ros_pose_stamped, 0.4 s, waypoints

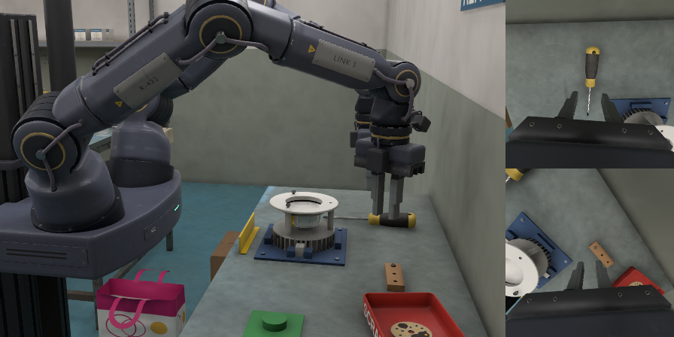R 609 -79 115, 0 0 -100, 81 -59 0, 22. L 593 172 99, 5 0 -100, -12 -99 0, 44. Base. Camera 543 -1013 415, -17 95 -24, 98 18 0
right_pose: {position: {x: 0.6087, y: -0.0795, z: 0.1151}, orientation: {x: -0.891, y: -0.455, z: -0.001, w: 0.001}}
right_gripper: {position: 0.0216}
left_pose: {position: {x: 0.5930, y: 0.1715, z: 0.0995}, orientation: {x: 0.998, y: -0.061, z: 0.027, w: 0.000}}
left_gripper: {position: 0.0440}
base: {forward: 0.0000, left: 0.0000, turn_left: 0.000}

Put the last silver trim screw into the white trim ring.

right_pose: {position: {x: 0.6274, y: -0.0845, z: 0.0465}, orientation: {x: -0.890, y: -0.455, z: -0.003, w: -0.001}}
left_pose: {position: {x: 0.5930, y: 0.1714, z: 0.0995}, orientation: {x: 0.998, y: -0.061, z: 0.027, w: 0.001}}
